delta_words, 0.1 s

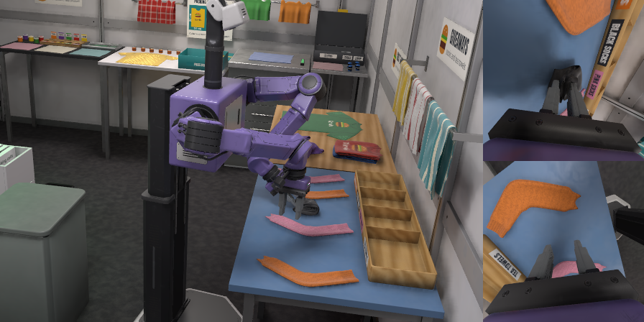R 198 766 1511, 0 100 -1, -92 0 40, 42. L 262 874 1827, 75 64 -18, 62 -77 -15, 20. Base. Camera 1709, 2 37 93, 100 -6 0

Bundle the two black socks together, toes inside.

R right 0 L left 3 up 3 away 1 tipaway 0 B500500500
